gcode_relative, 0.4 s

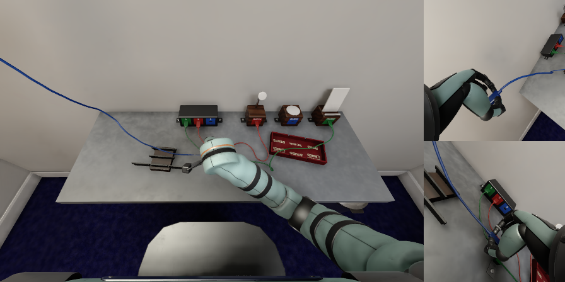R 390 6 65, 0 2 -100, 100 7 0, 3, tips 15 27 91, 16 48 90, 5 38 52. L 380 418 511, 2 19 -98, -98 18 1, 5, tips 16 -26 90, 17 -50 91, 6 -38 53. Base. Head 0 50. Camera 132 2 556, 54 0 -84, 0 -100 0

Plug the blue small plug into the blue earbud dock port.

T1 G91 G1 X31.9 Y-29.6 Z-22.4 A0.1 B0.1 C-0.6 S0.0
T1 M100 (thumb) -0.3 -1.0 1.3
T1 M100 (index) -0.2 1.2 1.0
T2 G91 G1 X53.7 Y-66.5 Z-2.4 A-0.2 B0.0 C1.8 S0.0
